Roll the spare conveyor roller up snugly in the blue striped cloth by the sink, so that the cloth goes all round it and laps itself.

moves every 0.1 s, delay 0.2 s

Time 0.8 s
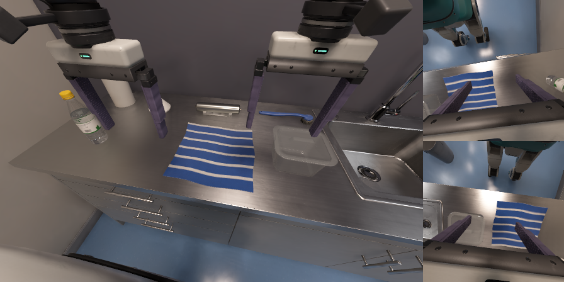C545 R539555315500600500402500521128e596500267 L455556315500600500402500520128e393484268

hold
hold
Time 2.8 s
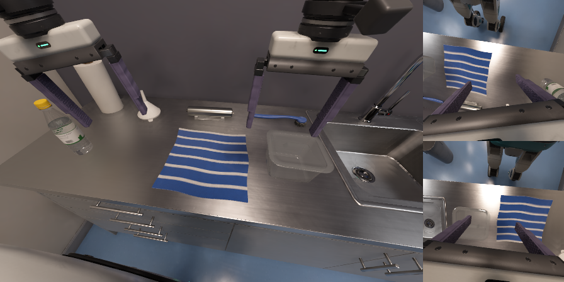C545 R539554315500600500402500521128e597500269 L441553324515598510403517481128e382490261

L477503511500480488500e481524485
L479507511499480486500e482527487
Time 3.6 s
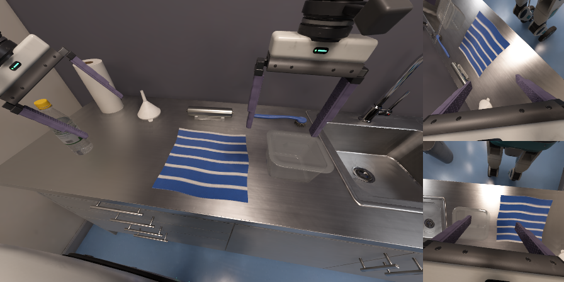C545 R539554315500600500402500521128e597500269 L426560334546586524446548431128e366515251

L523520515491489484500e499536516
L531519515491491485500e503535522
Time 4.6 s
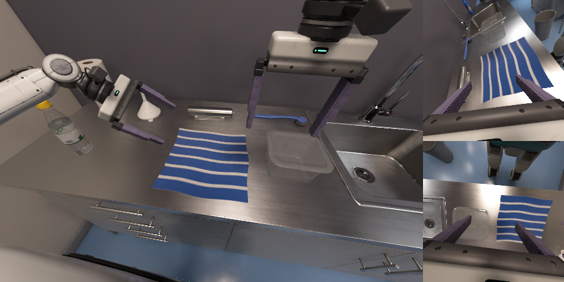C545 R539554315500600500402500521128e597500269 L467577348574566511485532406128e374546277

L548504498496501505500e528482533
L543505498498501507500e528478529
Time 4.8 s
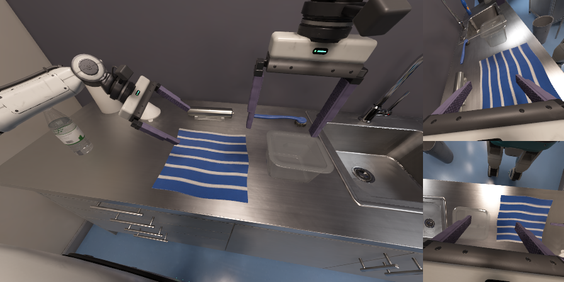C545 R539555315500600500402500521128e597500269 L479579348573568506484527405128e379546286

Re500499500 L537505499499500509500e529474525
L530504500500499510500e530470522
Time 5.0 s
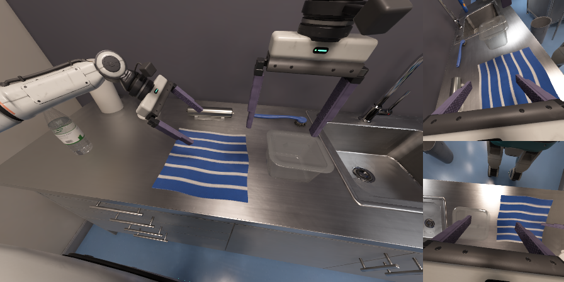C545 R539554315500600500402500521128e597500269 L489579348570571504482523404128e386541293

L523504502502498511500e527467516
L517504505503497512500e526467512
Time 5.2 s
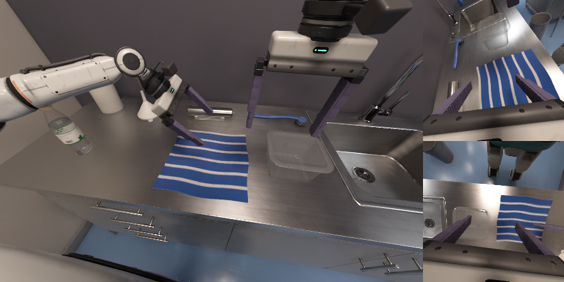C545 R539554315500600500402500521128e597500269 L495580347566575503480521404128e392536299

L512503507504496512500e526467509
L506502510506495511500e524467505
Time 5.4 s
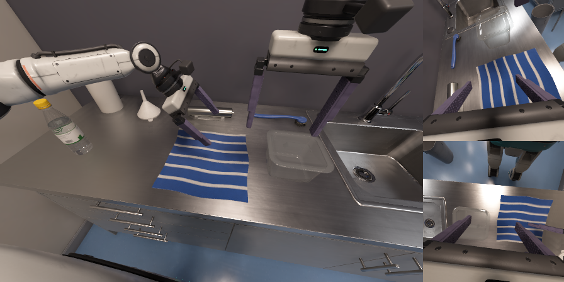C545 R539554315500600500402500521128e597500269 L502581348557582505480520404128e398529303

L502499513507494511500e522467501
L498497514507494510500e522469499
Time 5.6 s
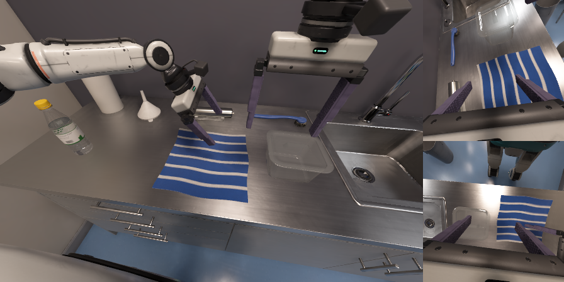C545 R539555315500600500402500521128e597500269 L504582350549586510481522404128e405522305

L495495516507494509500e520470496
L492494517507494509500e518473495
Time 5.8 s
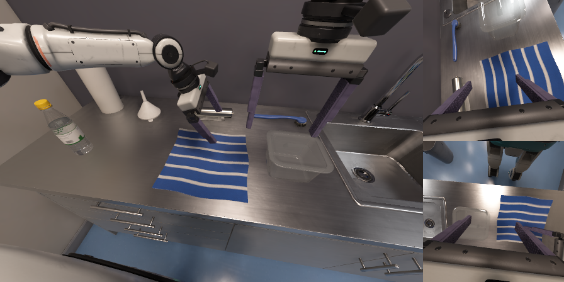C545 R539555315500600500402500521128e597500269 L504582352543589515483525405128e410514306

L491492516507495508500e516475494
L491491515507495507500e514478493
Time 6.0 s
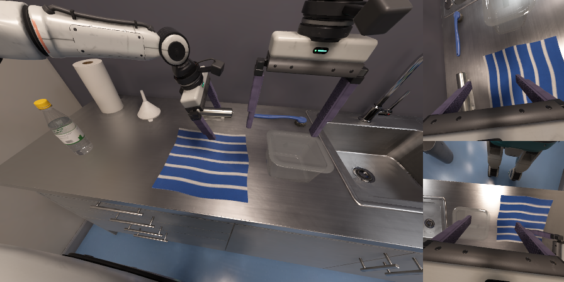C545 R539554315500600500402500521128e597500269 L503580357534591523486529405128e414508305

L491491514507495506500e512481493
L491491513506495505500e510484493
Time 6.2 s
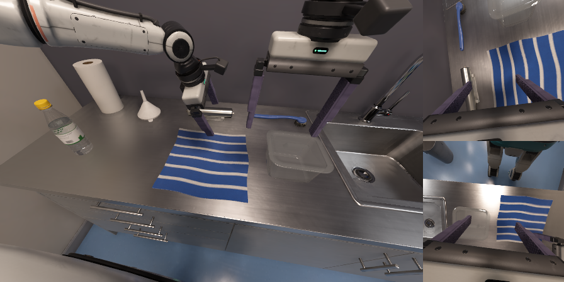C545 R539554315500600500402500521128e597500269 L501579360528591529488534407128e418502303

L492492510505496504500e508487494
L494494508504497503500e506490495
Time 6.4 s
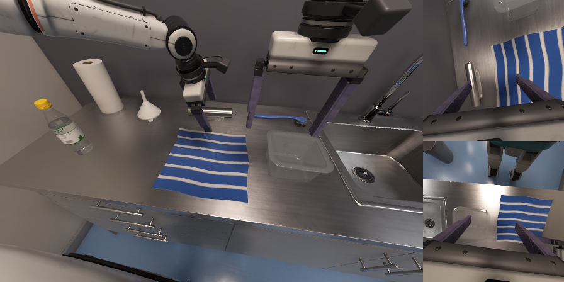C545 R539555315500600500402500521128e597500269 L498577363523591535490538408128e420498302

L496496506e505493497
L498497503501499501500e503497498
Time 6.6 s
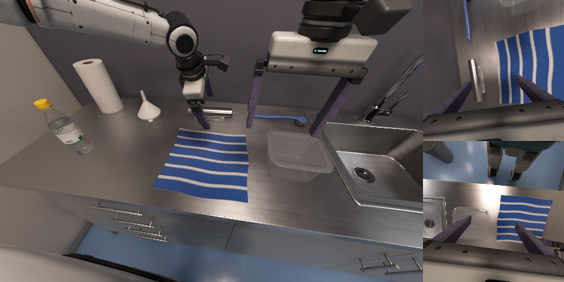C545 R539554315500600500402500521128e597500269 L497575365519590539492541409128e422495301

hold
hold
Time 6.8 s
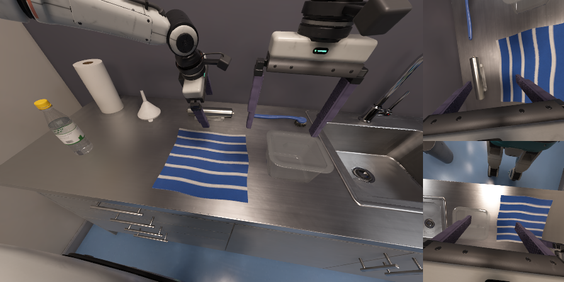C545 R539554315500600500402500521128e597500269 L496574367518590540492542410128e423494300

hold
L499502503500500500483
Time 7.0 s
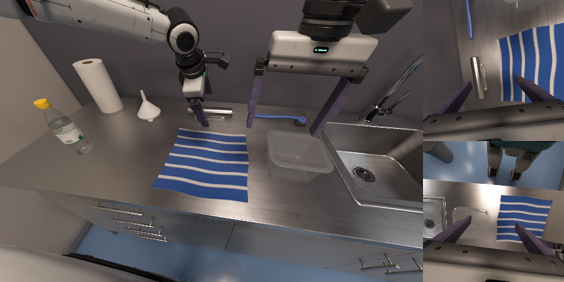C545 R539554315500600500402500521128e597500269 L496574367518590540492542410128e423493300

L499508519
L498513537500500500465e507526518
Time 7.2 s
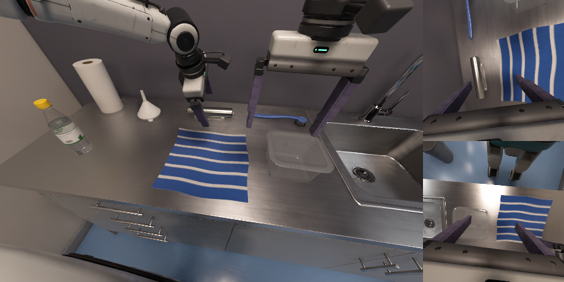C545 R539554315500600500402500521128e597500269 L496573367518590540492542410128e423493300

L498517544e510532521
L497517545500500500460e515530518
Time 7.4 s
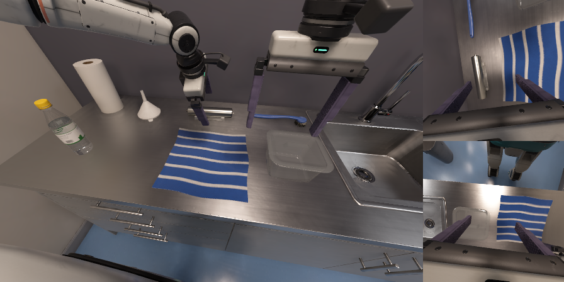C545 R539554315500600500402500521128e597500269 L496576372518590540492542410128e424495301

L498517542501500500478e520527515
L499518539501500500494e522527513
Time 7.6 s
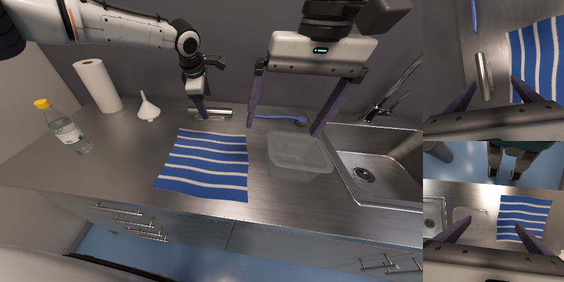C545 R539554315500600500402500521128e597500269 L495580382517590540492541409089e427503306

L502522531
L504524521
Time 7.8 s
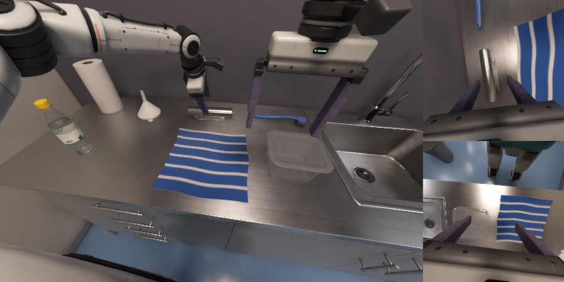C545 R539554315500600500402500521128e597500269 L494584391517590540492541409076e431509310

L503515511
L502504504
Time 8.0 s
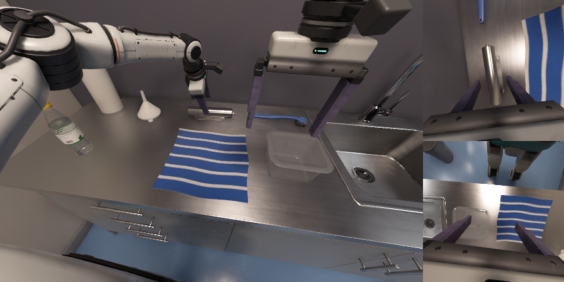C545 R539555315500600500402500521128e597500269 L495589397517590539492541409076e436515312

hold
hold
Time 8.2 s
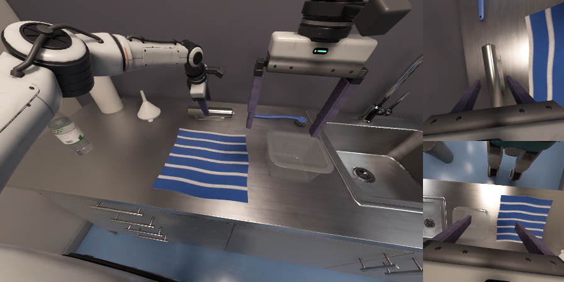C545 R539555315500600500402500521128e597500269 L495592399517590540492542409076e438519313

L501510506501500500484
L502521511500500500482
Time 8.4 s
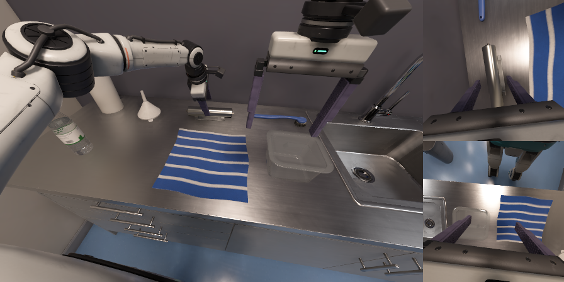C545 R539555315500600500402500521128e597500269 L496592399517590540492542410076e439519313

L503523511
L504519509
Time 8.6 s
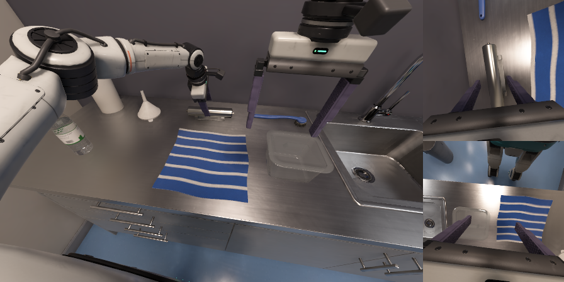C545 R539555315500600500402500521128e597500269 L496595401517590541492542410074e439520314

L504517508
L503516507
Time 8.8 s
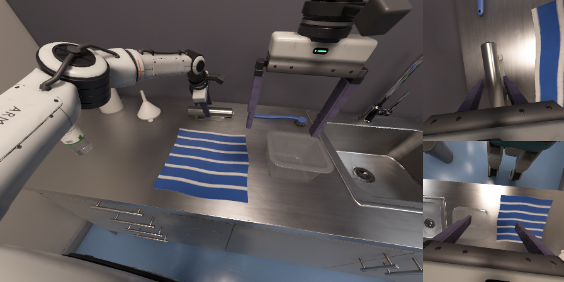C545 R539555315500600500402500521128e597500269 L496599403517590540492542409058e443525314

L502510504
L500503502501500500500
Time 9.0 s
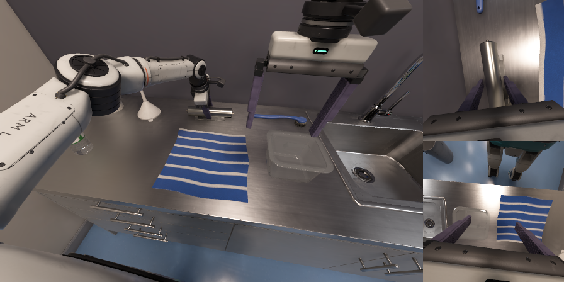C545 R539555315500600500402500521128e597500269 L497603405518590540492542409058e446529315

L500502500
L500502500500500500472
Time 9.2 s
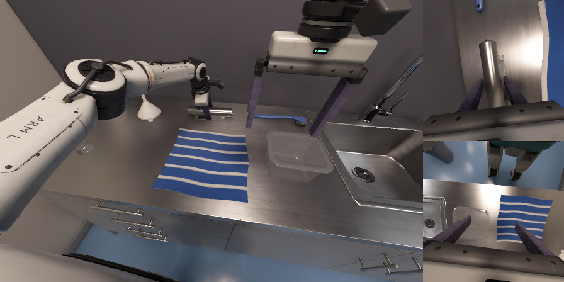C545 R539555315500600500402500521128e597500269 L498604405518590540492542410058e448531315

hold
hold
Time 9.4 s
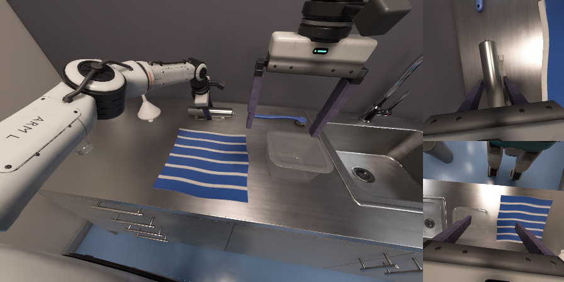C545 R539554315500600500402500521128e597500269 L498604406518590541492542410058e447531315

hold
hold
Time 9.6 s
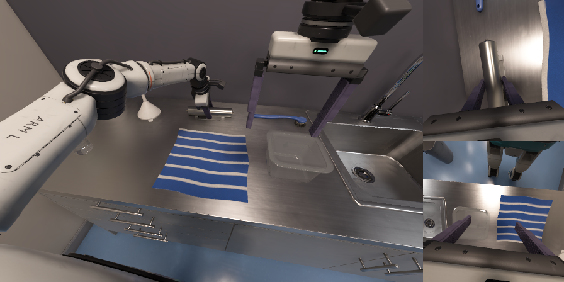C545 R539555315500600500402500521128e597500269 L498604406518590540492542410048e447531315

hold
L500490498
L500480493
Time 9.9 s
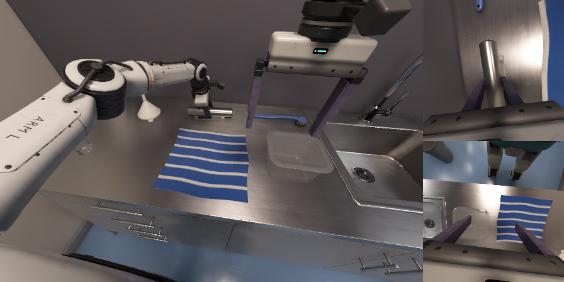C545 R539555315500600500402500521128e597500269 L498604406518590541492542410047e447531315

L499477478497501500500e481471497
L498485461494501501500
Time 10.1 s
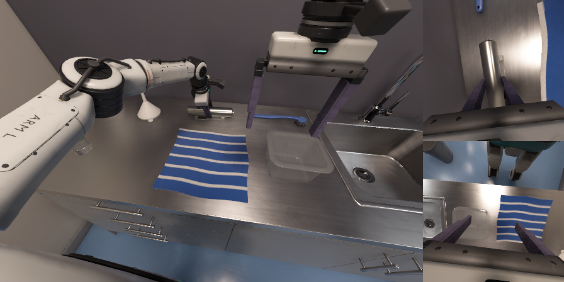C545 R539555315500600500402500521128e597500269 L498602404518590540492542410047e447530314

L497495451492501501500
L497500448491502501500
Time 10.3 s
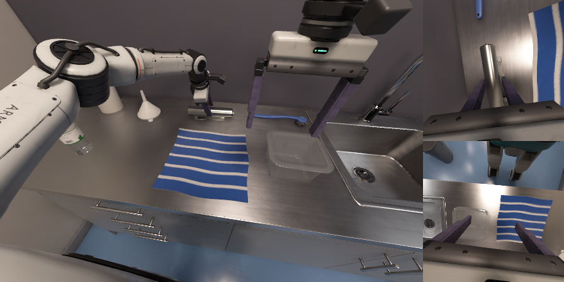C545 R539554315500600500402500521128e597500269 L497597399518591538491540409048e443524314

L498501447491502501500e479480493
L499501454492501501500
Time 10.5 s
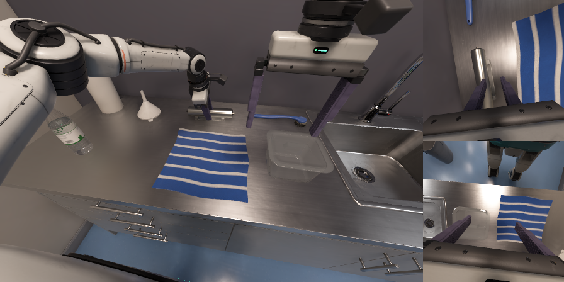C545 R539554315500600500402500521128e597500269 L497596388517593533490535407032e436518313

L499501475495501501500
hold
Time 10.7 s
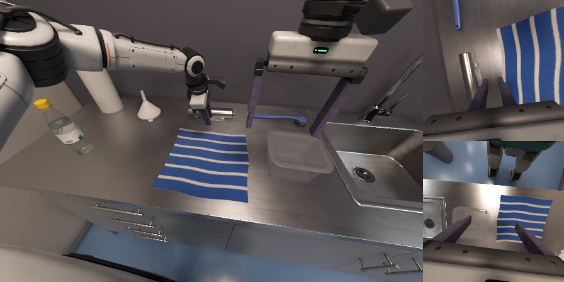C545 R539554315500600500402500521128e597500269 L497596379517594529489531405030e431514311

hold
L498494519504499500523
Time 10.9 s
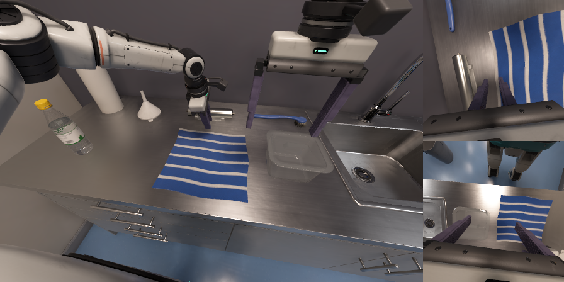C545 R539554315500600500402500521128e597500269 L497597373517595525488527404030e429512310

L496487537507498499540
L496487543508498499540
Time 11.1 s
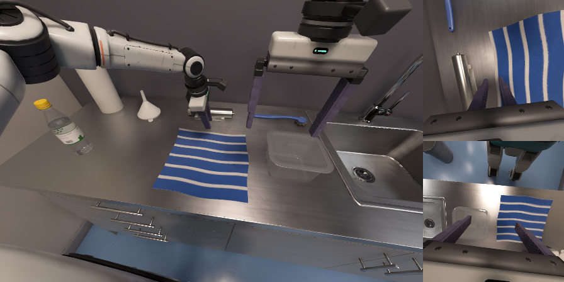C545 R539555315500600500402500521128e597500269 L496596374517595525488527405030e430512310

L496490542507499499540
L500496538505499499532
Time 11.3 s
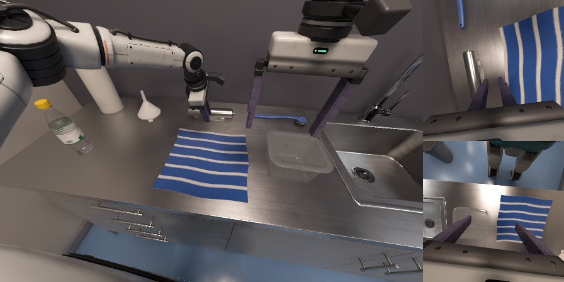C545 R539554315500600500402500521128e597500269 L495593383517594531490533406033e431513311

L503502533
L503503519
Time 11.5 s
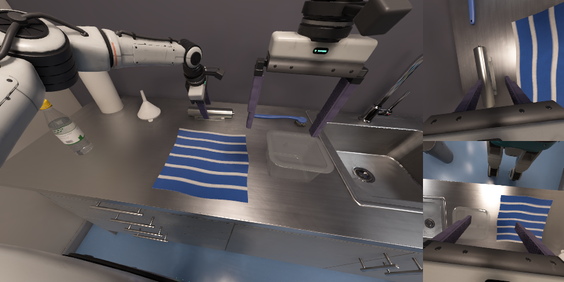C545 R539554315500600500402500521128e597500269 L495591392517592535491537408070e434516312

hold
hold
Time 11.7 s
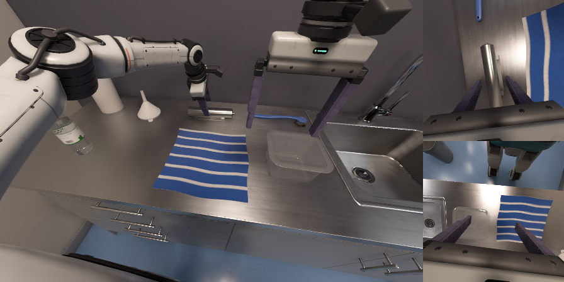C545 R539554315500600500402500521128e597500269 L495592399517592536491538408076e439520313

L499500500501500500500
Le500496499
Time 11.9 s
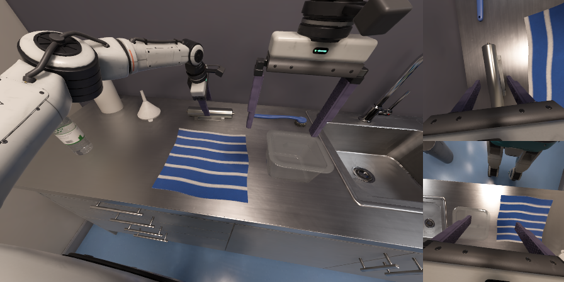C545 R539554315500600500402500521128e597500269 L496592399517591536491538408076e441522314

hold
L501499500
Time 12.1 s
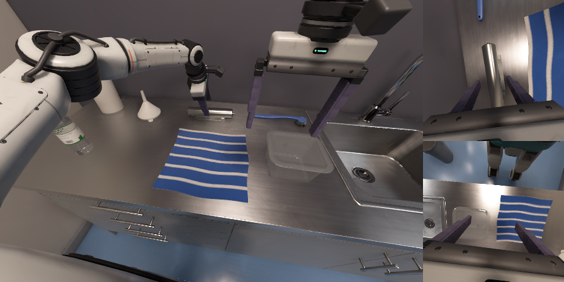C545 R539554315500600500402500521128e597500269 L495592399517591537491539408076e440521314

hold
hold
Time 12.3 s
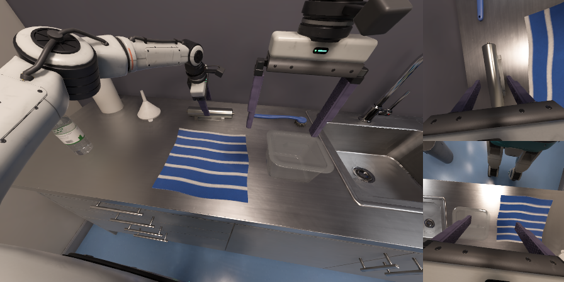C545 R539554315500600500402500521128e597500269 L495592399517591537491539408076e440520313

L502510504500500500484
L504520508500500500483
L504522509
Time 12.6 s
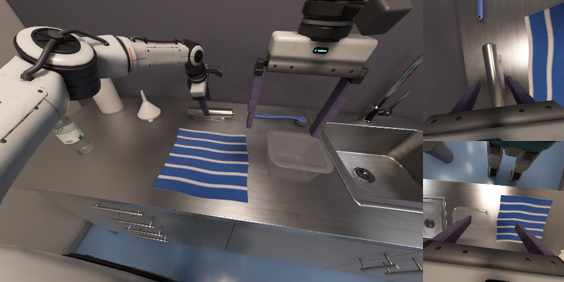C545 R539554315500600500402500521128e597500269 L496592399517591537491539408076e441520313

L503518508
L503516507
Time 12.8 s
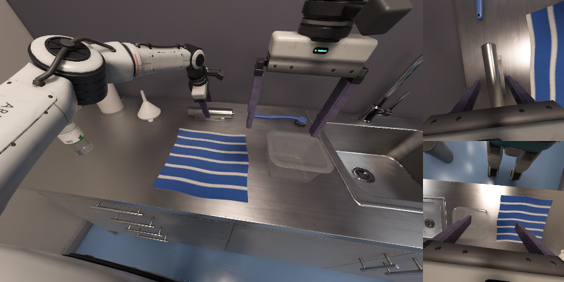C545 R539554315500600500402500521128e597500269 L496596401517591537491539408076e443524314

L503515506
L502509504
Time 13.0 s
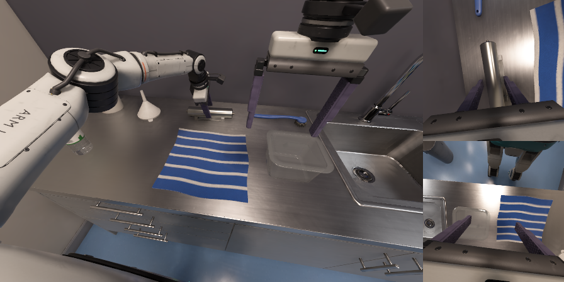C545 R539554315500600500402500521128e597500269 L497601403517591537491539408059e446528314

hold
hold
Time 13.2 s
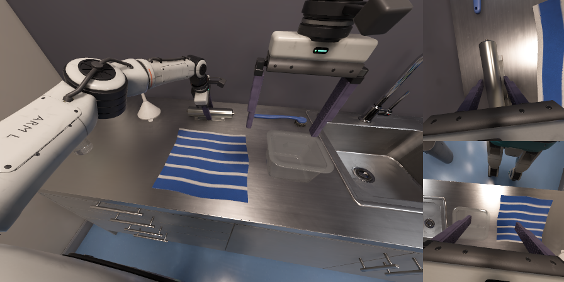C545 R539554315500600500402500521128e597500269 L498604404517591537491539408059e449532315

L500501500500500500470
hold
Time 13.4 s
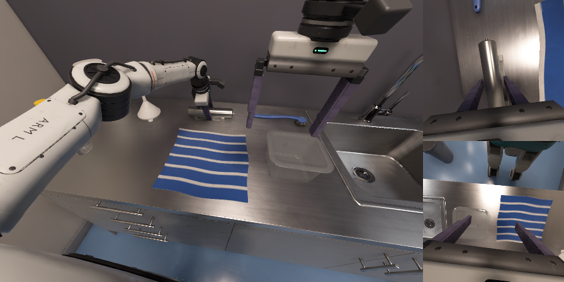C545 R539554315500600500402500521128e597500269 L498605404517591537491539408059e450532315

hold
hold
hold
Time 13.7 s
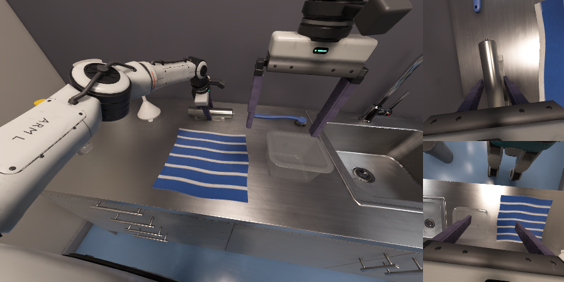C545 R539554315500600500402500521128e597500269 L498605404517591537491539408059e450532315

hold
hold
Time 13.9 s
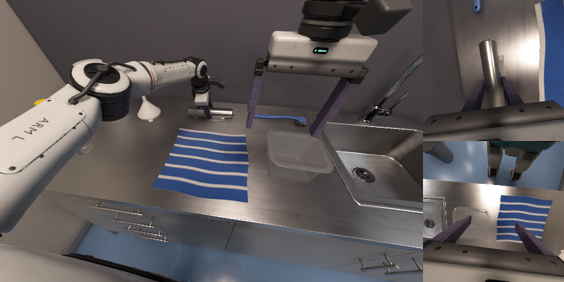C545 R539554315500600500402500521128e597500269 L498604404518591537491539408047e450532315

hold
L500490499
L500479494
L499477479498500500500e478471499
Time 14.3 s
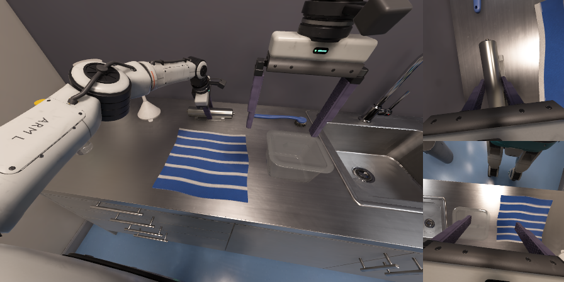C545 R539554315500600500402500521128e597500269 L498604404518591537491539408047e449532315

L498485461495501500500e470468498
L498493452493502501500e470472495
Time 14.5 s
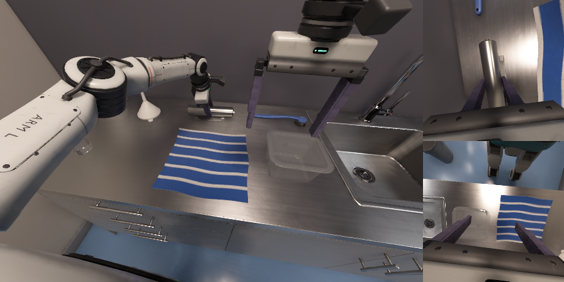C545 R539554315500600500402500521128e597500269 L498601403517591537491539408047e447529314

L498497449492502501500e473478494
L498499447492501501500e476480493
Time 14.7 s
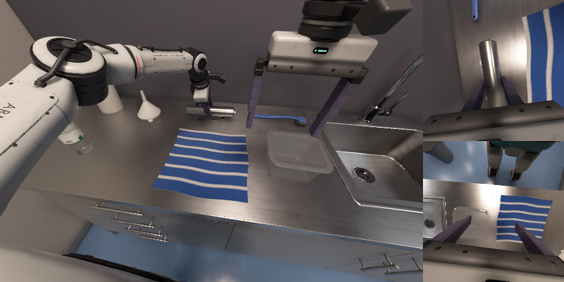C545 R539554315500600500402500521128e597500269 L498597395517593534491536407047e441522314

L498499447492501501500e479482492
L498499447492501501500e482484492
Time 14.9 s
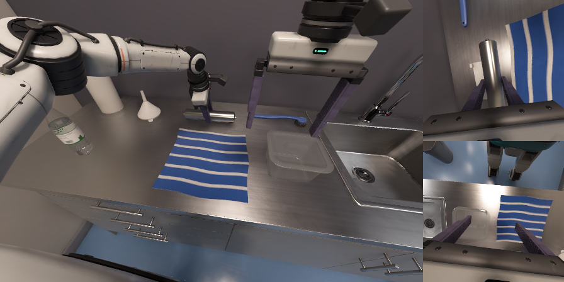C545 R539555315500600500402500521128e597500269 L497597384517594528489530405047e435517312

L498500448492501501500e484486492
L498500449492502501500e486488493
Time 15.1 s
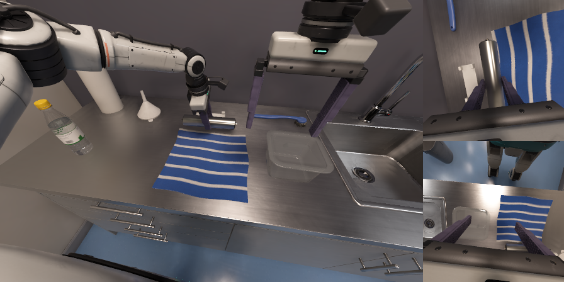C545 R539555315500600500402500521128e597500269 L497597375516596525488527404047e430512311

L498501450492502501500e487492494
L499504456494501500500e490494495
